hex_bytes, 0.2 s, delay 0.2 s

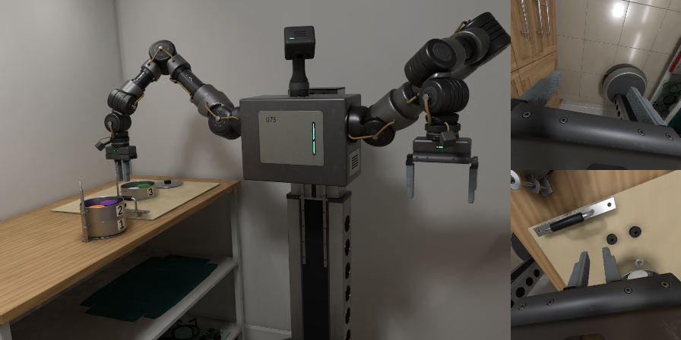R -507 386 1776, 0 100 -1, -89 0 46, 22. L 382 286 1013, 0 100 0, -89 0 45, 110. Base. Camera 1368, -1 21 98, 100 4 0

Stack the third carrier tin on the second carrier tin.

5A585E82D7F97FF847CBB800800800800800800000800800800
